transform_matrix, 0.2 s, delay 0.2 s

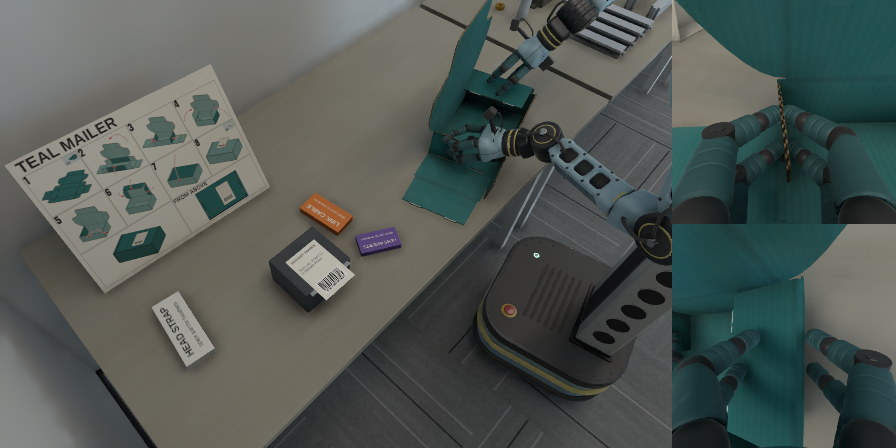R 438 -121 834, 48 33 -81, 9 -94 -33, 40, tips 19 -29 131, 19 27 131, -19 30 131, -19 -46 131. L 452 122 804, 89 7 -45, 6 -100 -3, 0, tips 19 4 130, 19 -8 130, -19 -5 130, -19 7 131. Base. Camera 221 946 1619, 33 -48 -81, -83 -56 -1
right matrix: 0.875 0.090 0.476 0.438 -0.083 -0.940 0.330 -0.121 0.478 -0.328 -0.815 0.834; gripper: 0.040; thumb: 0.019 -0.029 0.131; index: 0.019 0.027 0.131; middle: -0.019 0.030 0.131; ring: -0.019 -0.046 0.131
left matrix: 0.449 0.058 0.892 0.452 -0.004 -0.998 0.067 0.122 0.894 -0.033 -0.447 0.804; gripper: 0.000; thumb: 0.019 0.004 0.130; index: 0.019 -0.008 0.130; middle: -0.019 -0.005 0.130; ring: -0.019 0.007 0.131
base: 0.000 0.000 0.000

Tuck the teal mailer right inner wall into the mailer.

right matrix: 0.836 0.075 0.544 0.440 -0.070 -0.968 0.242 -0.125 0.544 -0.240 -0.804 0.831; gripper: 0.050; thumb: 0.019 -0.033 0.131; index: 0.019 0.033 0.131; middle: -0.019 0.034 0.131; ring: -0.019 -0.024 0.129
left matrix: 0.453 0.055 0.890 0.451 -0.011 -0.998 0.068 0.122 0.891 -0.041 -0.452 0.801; thumb: 0.018 -0.015 0.119; index: 0.019 0.027 0.105; middle: -0.019 0.026 0.108; ring: -0.019 -0.027 0.104
